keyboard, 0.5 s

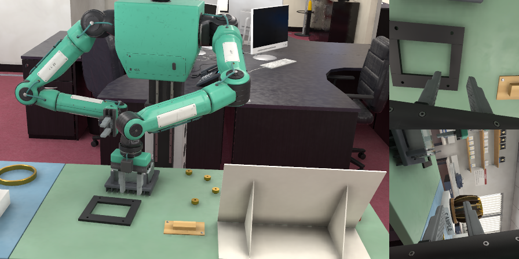R -315 682 1756, -12 1 -99, 0 -100 -1, 30. L -165 718 1358, 0 100 1, 98 0 -22, 42. Base. Camera 805, 1 35 93, 100 -4 0

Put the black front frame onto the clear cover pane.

R> a5 r2 w3 L> d2 f3 s5 q4
